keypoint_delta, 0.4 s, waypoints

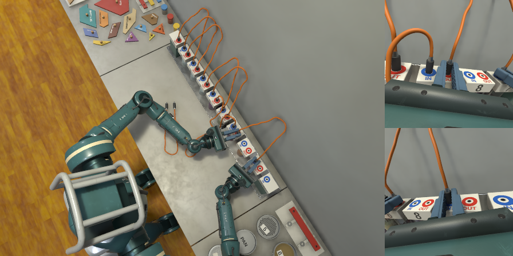R 331 1278 235, 72 -1 69, 69 0 -72, 13. L 254 1278 364, 95 -1 31, 31 -1 -95, 13. Base. Camera 1429, 4 96 29, 100 -4 0

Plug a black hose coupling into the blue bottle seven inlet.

R500495500509505491492505509 L500494500496506512504505488
